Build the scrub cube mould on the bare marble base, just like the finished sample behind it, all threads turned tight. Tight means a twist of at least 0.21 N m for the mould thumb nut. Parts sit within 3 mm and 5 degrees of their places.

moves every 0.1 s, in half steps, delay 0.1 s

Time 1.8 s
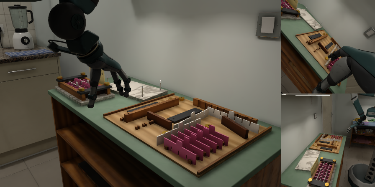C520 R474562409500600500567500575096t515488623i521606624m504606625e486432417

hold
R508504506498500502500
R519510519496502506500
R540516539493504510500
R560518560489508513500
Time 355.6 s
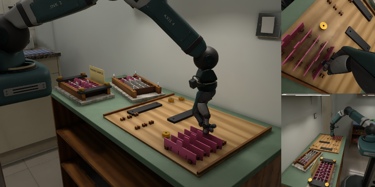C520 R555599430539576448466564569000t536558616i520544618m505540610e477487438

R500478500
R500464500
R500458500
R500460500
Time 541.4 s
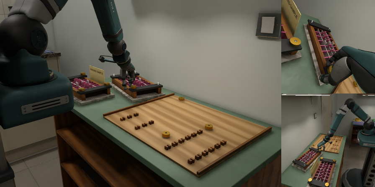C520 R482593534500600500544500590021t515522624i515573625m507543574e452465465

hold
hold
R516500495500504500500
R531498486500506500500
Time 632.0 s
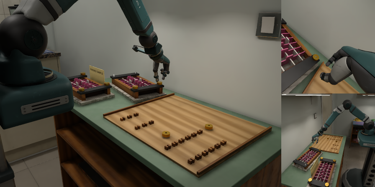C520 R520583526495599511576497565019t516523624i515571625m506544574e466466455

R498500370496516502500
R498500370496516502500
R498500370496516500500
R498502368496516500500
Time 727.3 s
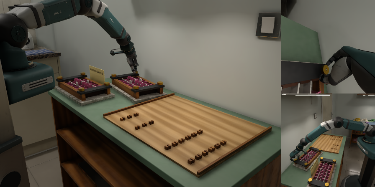C520 R489593607529596496515500599021t515522624i515572626m506544574e435497514

R496502498497474476500
R494504500499476476500
R494504500501478478500
R496502498501486486500
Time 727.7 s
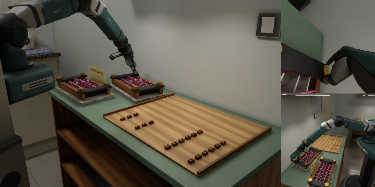C520 R488593607545589502496500600021t515522624i515572626m506544574e434495513

hold
hold
hold
Rt500505500i500493499
R502500500500500500500
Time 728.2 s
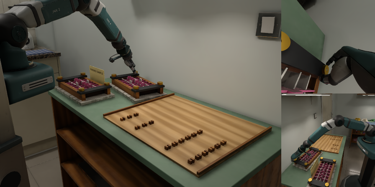C520 R488593607549587504492500600021t515522624i515572626m506544574e434494513

Ri500494500
R500500500t500504500i500498500
Rt500504500i500501500
Rt500506499i501493498m500500499
R500500500504500498500t500506498i501491498m500500498
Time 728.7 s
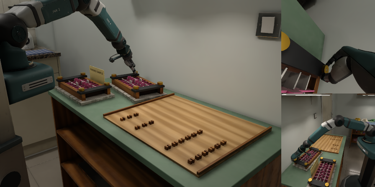C520 R488593607549587504492500600013t515527625i515568625m506544574e434494513

R500500498510500495500t500508498i501489498m500500497
R500500498512500495500t501509498i501490498m500500497
Rt501510497i502489497m500500497
R500498500502500498500t501512497i502487496m500500497
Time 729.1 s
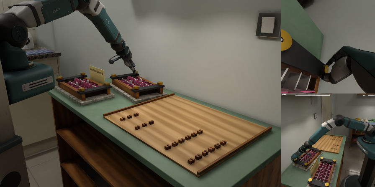C520 R488593607552585509492494600012t515527624i515565625m507544571e434493513

Rt501513497i502486496m500500497
Rm500500497
Rm500500497
Rm500500497
Rm500500497
hold
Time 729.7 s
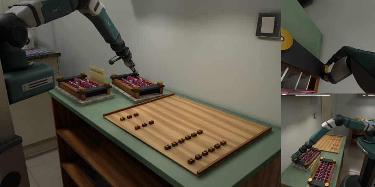C520 R488593607552585509492494599012t515528624i515565625m507544564e434493513

hold
Rm500501499
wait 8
R504496502501516520500
R506494502500532538500
R508494502501540544500t503515496i502486496
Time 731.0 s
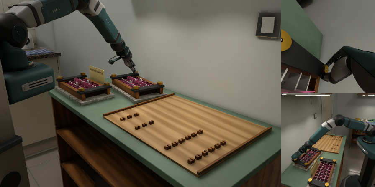C520 R489593607545589506500494600012t514527624i516565625m507545563e435494513

R508496500504542540500t504518495i502484495
R508498498508542537500t505521494i502482494
R508498498510542535500t506523492i503479492
R508498496512542533500t507525491i503477491
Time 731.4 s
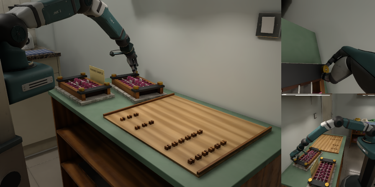C520 R489593607518598500531494595010t512529624i515563625m507545563e436497513

R508498495512542531500t509528490i504475490
R506500494514542529500
R506500492516540525500
R504500494511526517500t510528489
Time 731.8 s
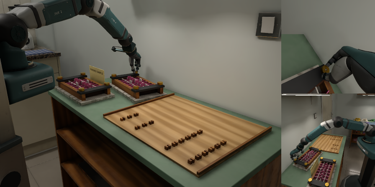C520 R489593607497600507558496581010t511529624i515563625m507545563e438497512

hold
hold
hold
Rt512527490
R502500496
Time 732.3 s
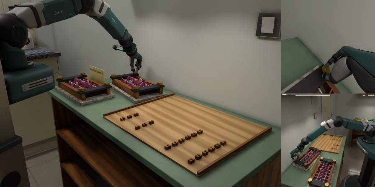C520 R489593607493599511565496576009t511530624i516564625m507545563e438497512

R504502494
hold
hold
hold
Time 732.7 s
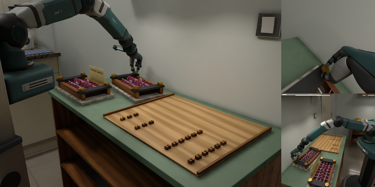C520 R490593607493599511564496576010t513529624i516564625m507545563e438497512

Rt506514496i501487496
Rt499500500i500499500
Rt500498500i500502500
Rt500496500i500504500
Rt501490500i500509500m500499503
Rt502489500i499509500m500500506
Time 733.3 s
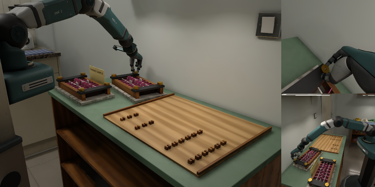C520 R490593606493599511565496576016t513526624i516569626m507544564e438497512

Rt503490500i499505500m500500506
Rt503493500m500500506
Rm500499505
Ri500499500m499499504
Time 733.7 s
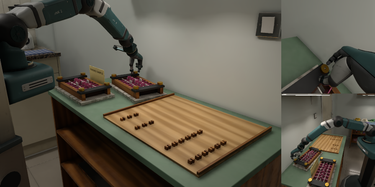C520 R490593606493599511565496576027t516517624i515575626m507544572e438497512

Rt501499501
Rt501500501m500500501
Rt501501501
Rt500501501
Rt500502500
Rt500502500
Rt500503500
hold
R500500500t500504500
R500498504494490494500
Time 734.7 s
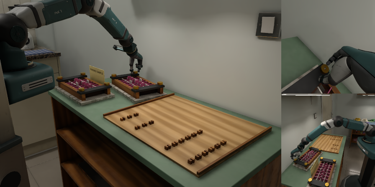C520 R490593606493599511565497576025t516518625i515574626m506543574e438497512

R496498508483470485500t500503499
R494500508477456477500t500501499
R494500504480450471500t500499500
R494498502484450467500t499498500
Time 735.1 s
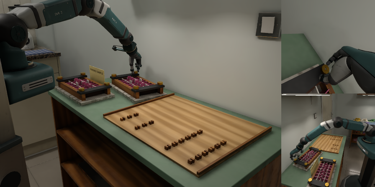C520 R489593607504600498546500589022t516521624i515574626m506543574e437499513

R492498502488450463500
R492502502492450461500
R492504500495450458500
R492504498496458462500
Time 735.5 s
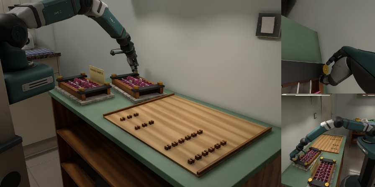C520 R489593607528596496516499599024t515520624i515574626m506543574e436497513

R494504498500472472500
R496502498501484484500
hold
R500500500500498498500
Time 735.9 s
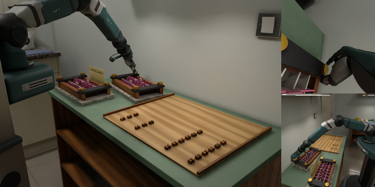C520 R489593607548587504493500600024t515519624i515574626m506543574e434494513

hold
hold
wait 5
R498500502
hold
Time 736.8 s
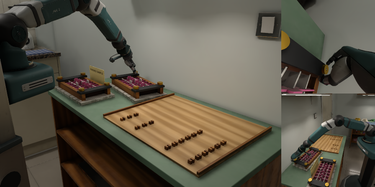C520 R489593607549587504492500600024t515519624i515574626m506543574e434494513

hold
hold
Rt500505500i500494500
hold
Rt500505500i500494500
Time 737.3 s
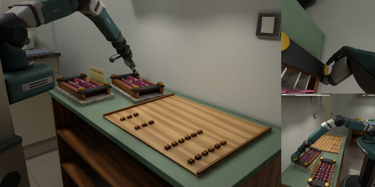C520 R488593607549587504492500600019t515523624i515570626m507543574e434494513

Rt500504500i500494500
Rt500504500i500494500
Rt500504500i500496500
Rt500501500i500499499
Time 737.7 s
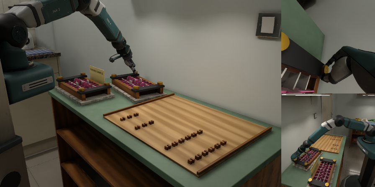C520 R488593607549587504492500600013t515526625i515566626m507543574e434494513

Rt500507498i501491497m500500499
Ri501490497m500500498
R500498498506500496500t501509498i502489498m500500497
R500498496512500493500t501510498i501488497m500500497
R500498496510500495500t501511498i501488497m500500497
Rt502512497i502486496
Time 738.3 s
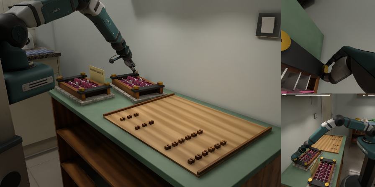C520 R488593607552585509492495600011t515528624i515565626m507544571e434493513

Rt502512497i502485496m500500498
Rt502513496i502484495
R500500500t502514496i502483494m500500498
hold
Rt503516496i503481494
Rt503517495i503481493m500500499
Rt503518495i503480493
Rt504519494i504479492m500501499
Rt504520494i504478492m500501499
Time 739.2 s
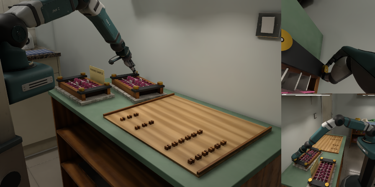C520 R488593607552585509492494600011t515529624i516564626m507545566e434493513

Rt504521493i504477491m500501499
hold
Rt504523492i504475490m500500499
hold
Rt504525491i503473489m500500498
Ri499472488
Rt502526490i500471487
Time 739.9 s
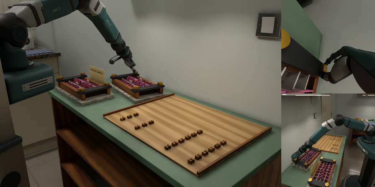C520 R489593607552585509492494599010t516529624i517564626m507545564e434493513

R502498500500502502500
R504498500499510512500
R504498500499518520500
R502498500499514516500
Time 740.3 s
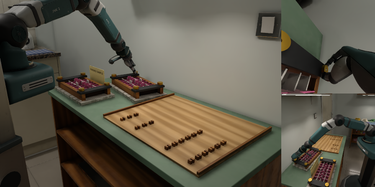C520 R489593607547588507497494600010t514529624i517564626m507545564e434494513

Rt506527490i503472488m500500499
hold
hold
R508496500504528528500
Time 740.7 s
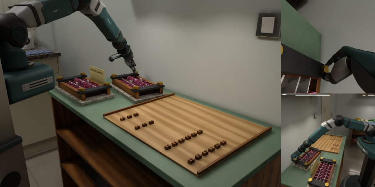C520 R488593607543590505501494600010t513528624i515563625m507545563e434494513

R514494501507552551500
R512496499504542538500t510528490i505473489
hold
R504498496502504502500
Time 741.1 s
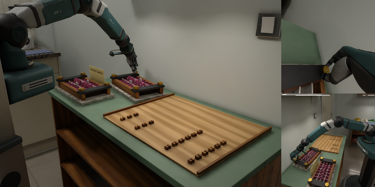C520 R489593608521598499526495596011t511528624i515563625m507545563e436497513

R504498496
hold
Rt509522493i503480493
Rt503508498i501493498
Rt500499500i500501500
Rt500497500i500503500
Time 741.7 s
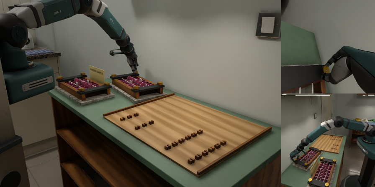C520 R489593608521598500527494596012t511527624i516564626m507545563e436497513

Rt500495500i500504500
Rt502491500i499510500m500499505
Rt503494500i499510499m500499506
Rt503497500i500505499m500500506
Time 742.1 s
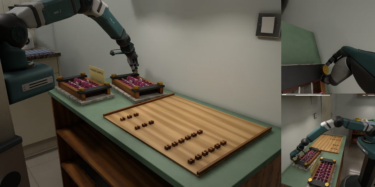C520 R489593607521598500527494596024t513519624i515574626m507544567e436497513

Rm499500506
Ri500499500m499500506
hold
Rm500500502
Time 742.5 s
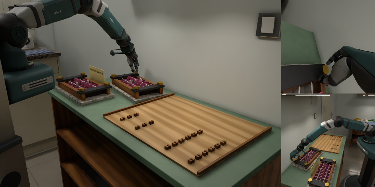C520 R489593607521598500527494596025t515519624i515575625m506544574e436497513

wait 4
R500498500
R500498500498498498500
R496498502491484489500
R494500502485468479500
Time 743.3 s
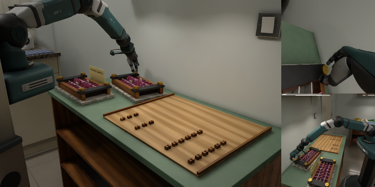C520 R489592607524597498523496597025t515519624i515574625m506544574e436497513

R492502500488460469500
R494504498494462466500
R494504498498470470500
R496502500499480480500
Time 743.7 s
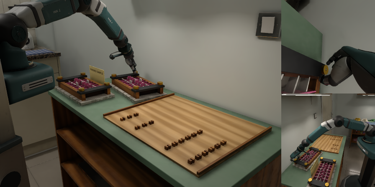C520 R489593607543590501499500600025t515519624i515574625m506544574e435495513

R498502500501490490500
hold
hold
R500500500500500500500
